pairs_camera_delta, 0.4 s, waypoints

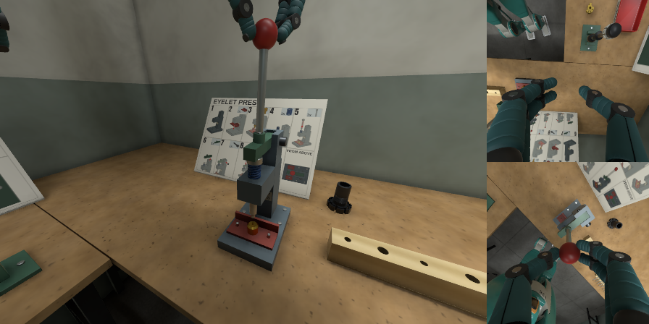R 25 -172 209, 0 92 39, 88 -19 44, 24, tips 0 -20 145, 12 20 146, -12 22 146. L -278 -130 162, 2 92 40, -90 -16 40, 33, tips 0 25 145, 12 -24 147, -12 -25 147. Base. Head 11 23. Camera 282, 0 -92 -39

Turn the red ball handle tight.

R: position x=+0 y=-2 z=+1 rotation rx=+0.1 ry=+39.0 rz=+16.5 grip=+4 thumb thumb_x=+0 thumb_y=-3 thumb_z=+0 index index_x=+0 index_y=+2 index_z=+0 middle middle_x=+0 middle_y=+2 middle_z=+0 | L: position x=+0 y=+0 z=+0 grip=+1 thumb thumb_x=+0 thumb_y=+0 thumb_z=+0 index index_x=+0 index_y=+1 index_z=+0 middle middle_x=+0 middle_y=+0 middle_z=+0 | base forward=+0 left=+0 turn_left=+0.0
